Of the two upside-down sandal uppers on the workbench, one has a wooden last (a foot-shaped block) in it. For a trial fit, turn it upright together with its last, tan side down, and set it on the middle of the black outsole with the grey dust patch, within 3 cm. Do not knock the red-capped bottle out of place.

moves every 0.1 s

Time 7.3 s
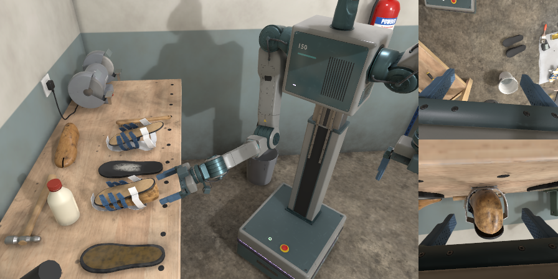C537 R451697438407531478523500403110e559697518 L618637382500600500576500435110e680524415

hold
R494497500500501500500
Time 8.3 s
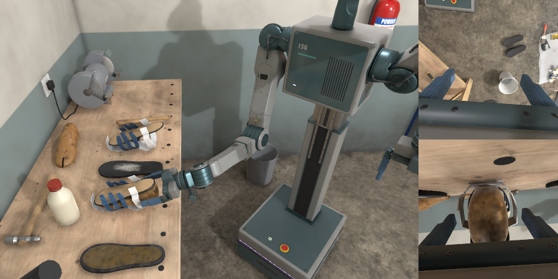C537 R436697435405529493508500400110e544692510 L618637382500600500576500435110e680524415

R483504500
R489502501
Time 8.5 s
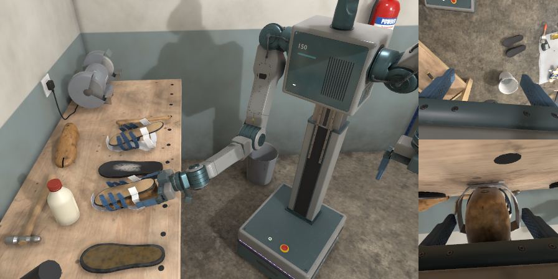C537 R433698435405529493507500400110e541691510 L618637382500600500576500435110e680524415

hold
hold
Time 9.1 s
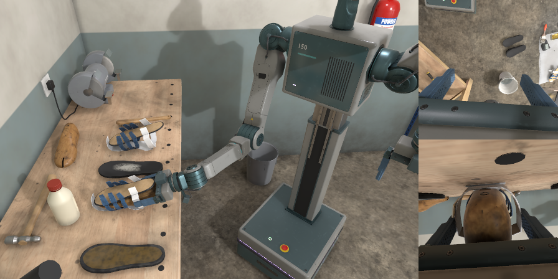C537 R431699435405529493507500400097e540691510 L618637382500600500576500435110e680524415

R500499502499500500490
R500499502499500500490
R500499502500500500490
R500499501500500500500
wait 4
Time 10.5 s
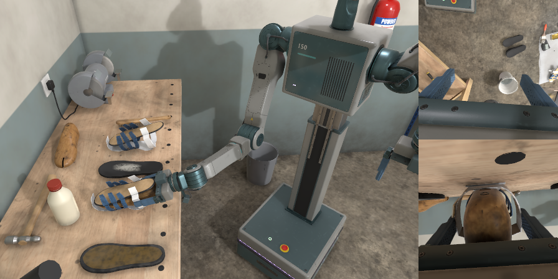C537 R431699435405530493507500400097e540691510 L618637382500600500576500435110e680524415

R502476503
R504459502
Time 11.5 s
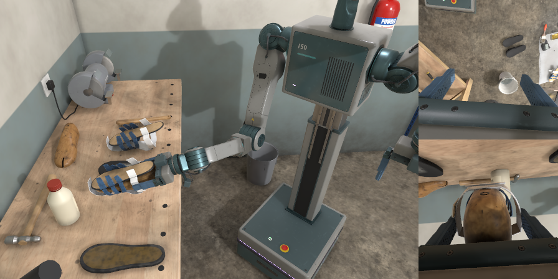C537 R433679435405530493507500400097e540689507 L618637382500600500576500435110e680524415

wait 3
R500497502
hold
hold
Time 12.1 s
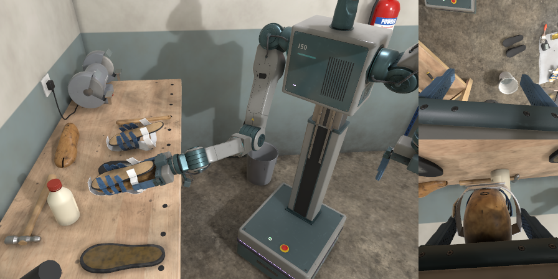C537 R433678435405530493507500400097e540689507 L618637382500600500576500435110e680524415

R501495509489503501500
R502494517477507501500
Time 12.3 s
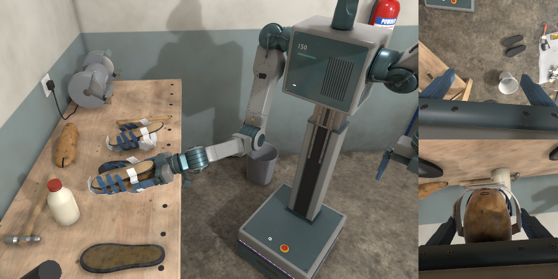C537 R433678436405530493507498400097e540689507 L618637382500600500576500435110e680524415

R503493526462511500500
R504492532451514500500
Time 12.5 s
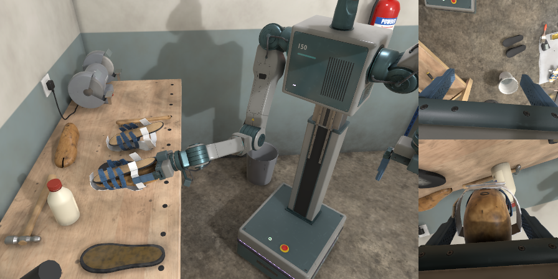C537 R434678439405529493501479402097e541691510 L618637382500600500576500435110e680524415

R505492535444516501500
R505494535441517501500
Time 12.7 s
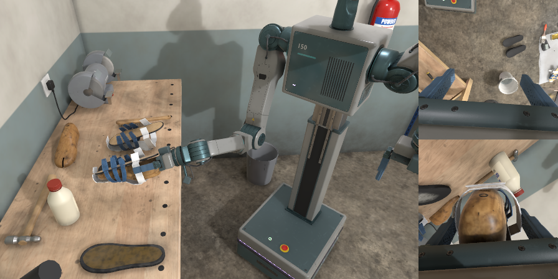C537 R435676446404527493491443418097e542693514 L618637382500600500576500435110e680524415

R505495534440516502500
R505496533440515502500
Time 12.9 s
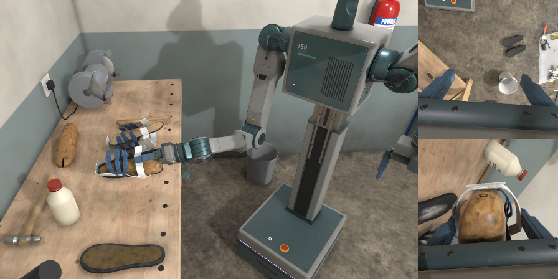C537 R435676452403524493484419443097e543695518 L618637382500600500576500435110e680524415

R505497532439514502500
R505498532439514502500
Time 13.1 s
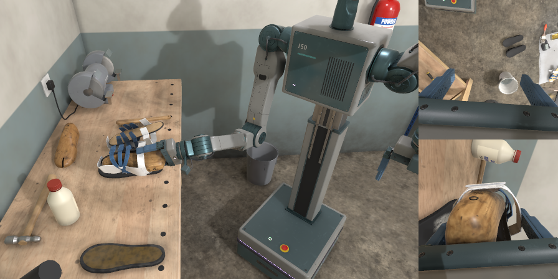C537 R436676457402521493481405475097e545697523 L618637382500600500576500435110e680524415

R505500531438513502500
R504501530438512503500
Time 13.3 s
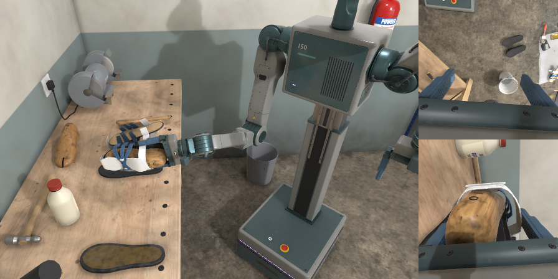C537 R437676462402518494481402511097e546699528 L618637382500600500576500435110e680524415

R504503530438511503500
R503504530438510502500
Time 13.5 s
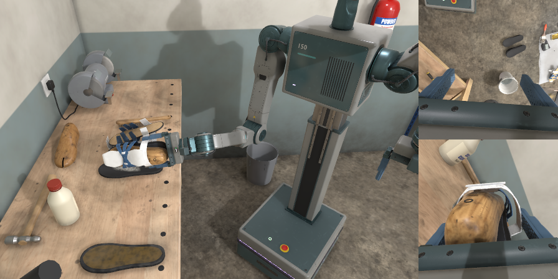C537 R437677465401516494483408537097e547700532 L618637382500600500576500435110e680524415

R502506529438509502500
R500509529438508501500
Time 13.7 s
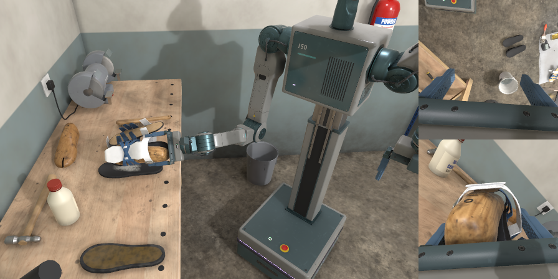C537 R437679471401513494487433573097e547701538 L618637382500600500576500435110e680524415

R499512527439508500500
R497515526443507500500
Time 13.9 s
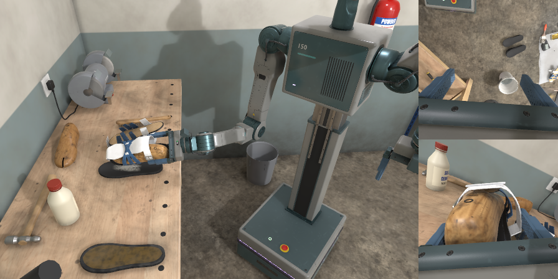C537 R437681475401511494490462592097e547702543 L618637382500600500576500435110e680524415

R494519523453506500500
R491523519466504500500
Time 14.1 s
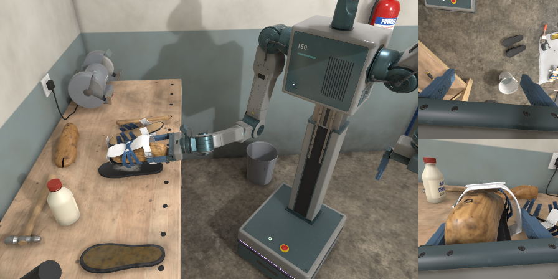C537 R436685479401510495494487599097e547703548 L618637382500600500576500435110e680524415

R486524512480502500500
R483524507490501501500
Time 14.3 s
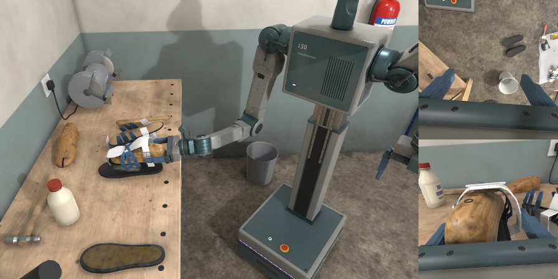C537 R434688480401510495494497600097e546702551 L618637382500600500576500435110e680524415

R482523503
R482521501499500502500
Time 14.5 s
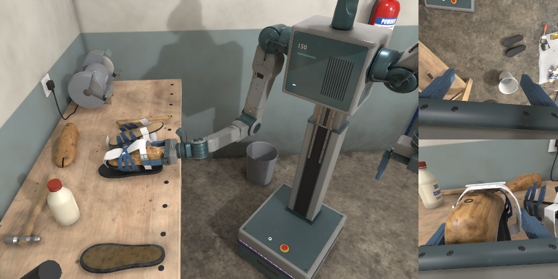C537 R430692481400508495495500600097e543702552 L618637382500600500576500435110e680524415

R483521500
R483521500500500500500
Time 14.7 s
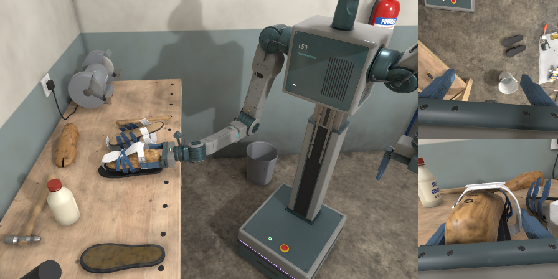C537 R428696480400507494494500600097e542702552 L618637382500600500576500435110e680524415

R485518501
R488514501500500500500
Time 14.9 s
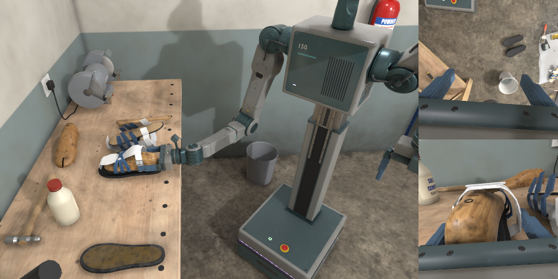C537 R425699480400508495495500600097e540701551 L618637382500600500576500435110e679524415

R493506501
hold
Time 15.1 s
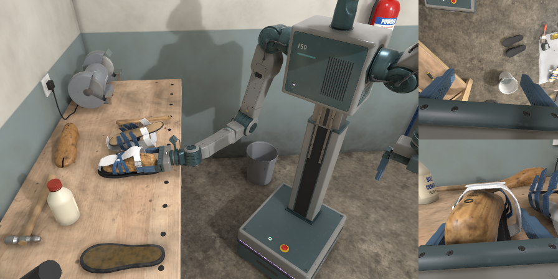C537 R424700480400508495495500600097e539701551 L618637382500600500576500435110e679524415

hold
R499500501
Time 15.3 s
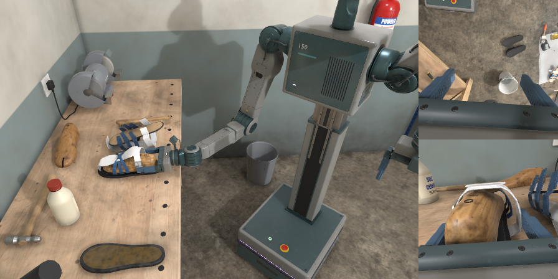C537 R424700480400507495495499600097e539701551 L618637382500600500576500435110e680524415

hold
hold
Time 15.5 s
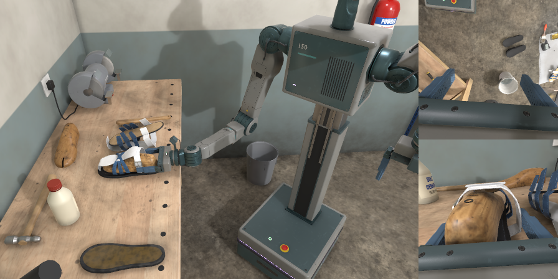C537 R424700480400507495495499600097e539701551 L618637382500600500576500435110e679524415

hold
hold
R499500501499500499513
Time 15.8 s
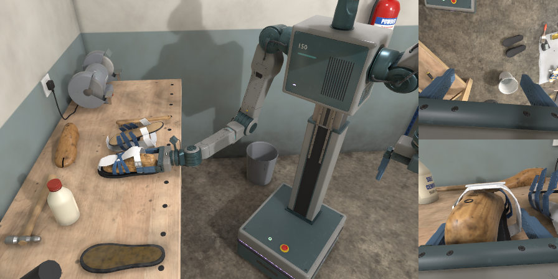C537 R424700480400507495495499600097e539701551 L618637382500600500576500435110e679524415

hold
hold
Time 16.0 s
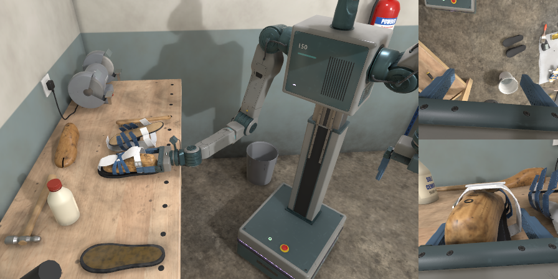C537 R424701480400507495495500600097e539701551 L618637382500600500576500435110e679524415

hold
hold
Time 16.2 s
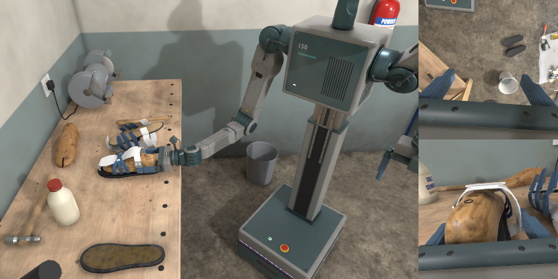C537 R424701480400508495495500600108e539701551 L618637382500600500576500435110e679524415

hold
R504498501
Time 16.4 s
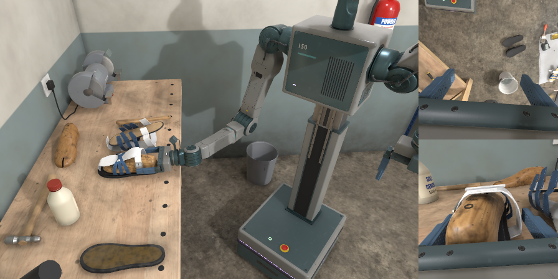C537 R424701480400508495495500600110e538701551 L618637382500600500576500435110e679524415

R512497502
R523494502500500499500
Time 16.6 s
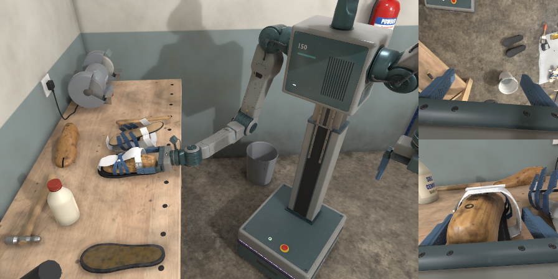C537 R425700480400508495495500600110e539701551 L618637382500600500576500435110e679524415

R535491503500500497500
R543485503500500495500
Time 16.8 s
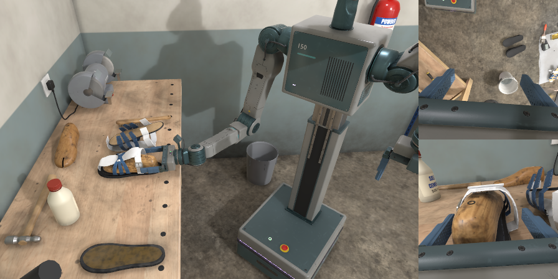C537 R430699481401509495495500600110e544702552 L618637382500600500576500435110e680524415

R547481503500500493500
R547476503500500493500
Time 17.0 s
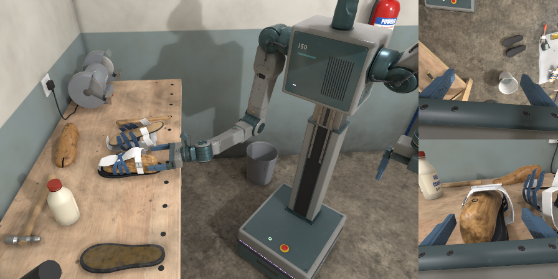C537 R436698481401512495495500600110e550703552 L618637382500600500576500435110e680524415

R546472503500500492500
R542470503500500493500
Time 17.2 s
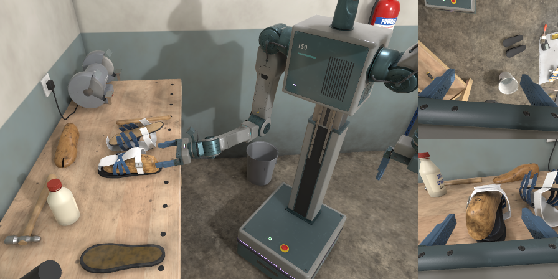C537 R444694481401516495495500600110e557704551 L618637382500600500576500435110e679524415

R535470503
R525476503
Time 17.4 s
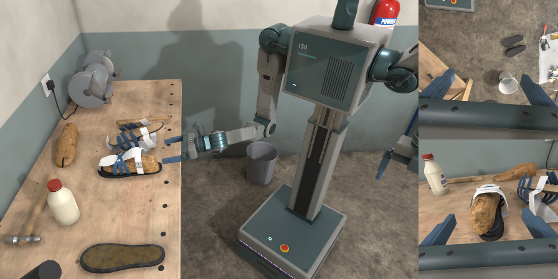C537 R452688482402521495494500600110e562704549 L618637382500600500576500435110e679524415

R514486503500500499500
R505493502
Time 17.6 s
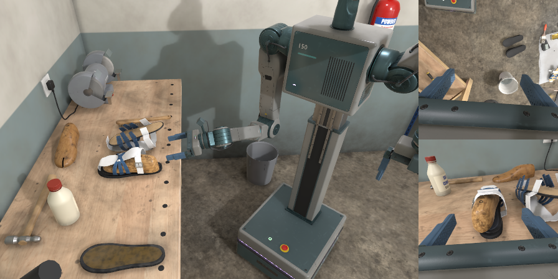C537 R455685482402522495495500600110e566704548 L618637382500600500576500435110e679524415

hold
hold
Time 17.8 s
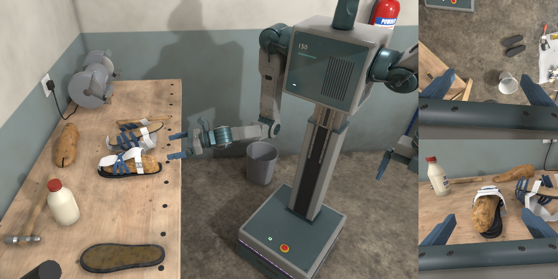C537 R455684482403522495494500600110e566704548 L618637382500600500576500435110e679524415

hold
hold
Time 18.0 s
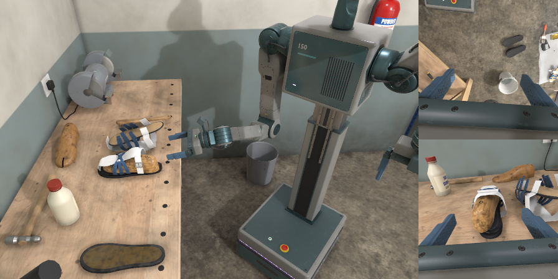C537 R455684482403522495494500600110e566704548 L618637382500600500576500435110e679524415

hold
hold
R500500500
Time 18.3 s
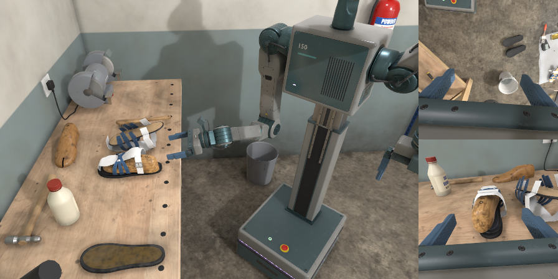C537 R455684482403522495494500600110e566704548 L618637382500600500576500435110e679524415

hold
hold
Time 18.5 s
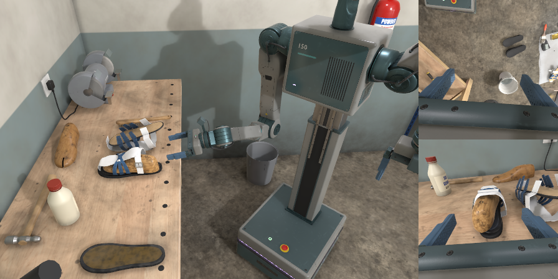C537 R455684482403522495495500600110e566704548 L618637382500600500576500435110e679524415

hold
hold
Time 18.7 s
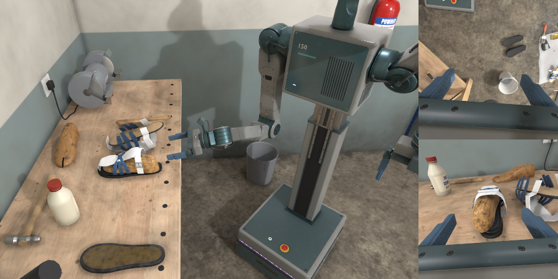C537 R455684482403522495495500600110e566704548 L618637382500600500576500435110e679524415

hold
hold
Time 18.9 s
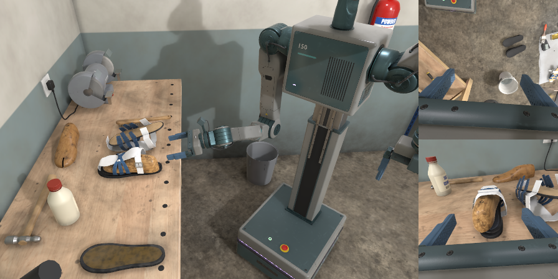C537 R455684482403522495494500600110e566704547 L618637382500600500576500435110e679524415

hold
hold
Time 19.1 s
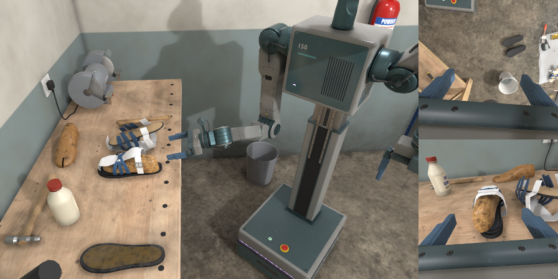C537 R455684482403522495494500600110e566704547 L618637382500600500576500435110e679524415

hold
hold
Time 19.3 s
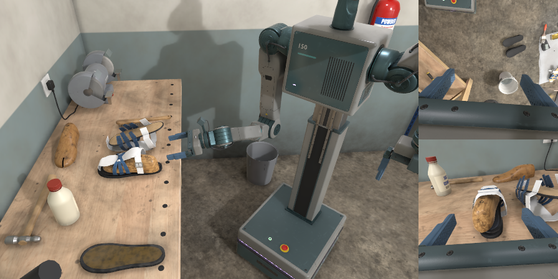C537 R455684482403522495494500600110e566704547 L618637382500600500576500435110e679524415

done
